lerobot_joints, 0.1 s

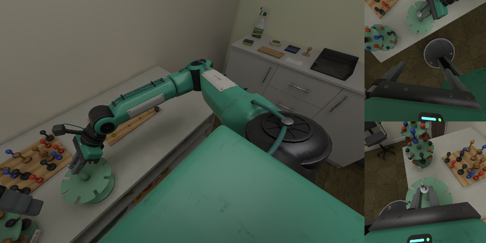R joints 73 34 -90 113 76 -39 -4, 506 59 197, 10 74 -67, 99 -13 1, 19. L joints 108 38 -73 134 -60 100 -118, 336 123 430, 0 0 -100, -61 -79 0, 110. Torso joints 703. Base. Camera 108 -54 688, 44 -45 -78, -71 -70 0
{"right_j1.pos": 73.0, "right_j2.pos": 33.6, "right_j3.pos": -89.8, "right_j4.pos": 113.3, "right_j5.pos": 76.0, "right_j6.pos": -39.1, "right_j7.pos": -4.3, "right_grip.pos": 17, "left_j1.pos": 107.5, "left_j2.pos": 38.4, "left_j3.pos": -72.5, "left_j4.pos": 133.8, "left_j5.pos": -60.3, "left_j6.pos": 99.7, "left_j7.pos": -117.5, "left_grip.pos": 100, "t1.pos": 702.6, "forward.pos": 0.0, "left.pos": 0.0, "turn_left.pos": 0.0}

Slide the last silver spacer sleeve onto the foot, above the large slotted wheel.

{"right_j1.pos": 73.0, "right_j2.pos": 33.7, "right_j3.pos": -89.8, "right_j4.pos": 113.2, "right_j5.pos": 76.2, "right_j6.pos": -39.1, "right_j7.pos": -4.4, "right_grip.pos": 38, "left_j1.pos": 107.5, "left_j2.pos": 38.4, "left_j3.pos": -72.6, "left_j4.pos": 133.8, "left_j5.pos": -60.3, "left_j6.pos": 99.7, "left_j7.pos": -117.5, "left_grip.pos": 100, "t1.pos": 702.6, "forward.pos": 0.0, "left.pos": -0.1, "turn_left.pos": 0.0}
